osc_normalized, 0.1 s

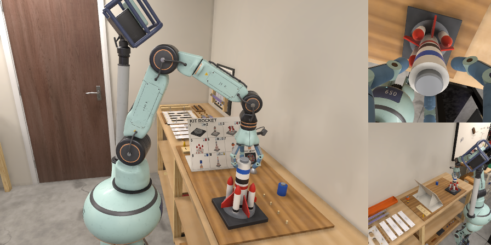R 415 -135 1117, 1 0 -100, -25 -97 -1, 66, tips 0 -40 146, 36 21 147, -35 21 146. Base. Camera -32 -922 1595, 23 91 -34, 97 -23 2

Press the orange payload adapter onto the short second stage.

[-0.003, 0.001, 0.101, 0.000, 0.000, 0.000, 0.07, 0.000, 0.000, 0.000, 0.000, 0.000, 0.000, 0.000, 0.000, 0.000, 0.000, 0.000, 0.000]
